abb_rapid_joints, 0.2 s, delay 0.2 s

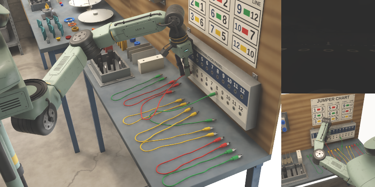R joints -45 103 77 81 -95 -97 -33, 831 29 120, 17 -1 -98, -8 -100 0, 11. Torso joints 607. Base. Camera 177 -955 829, 34 75 -56, 88 -46 -9
MoveAbsJ [-44.8,102.8,76.8,80.6,-95.3,-96.6,-33.1], vmax, fine, tool0;
g_MoveTo 10.6;
Set_torso [607.0];
Set_base [0.0,0.0,0.0];

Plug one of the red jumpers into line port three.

MoveAbsJ [-45.2,102.6,76.4,81.3,-94.7,-96.0,-33.4], vmax, fine, tool0;
g_MoveTo 0.0;
Set_base [0.1,0.0,0.0];
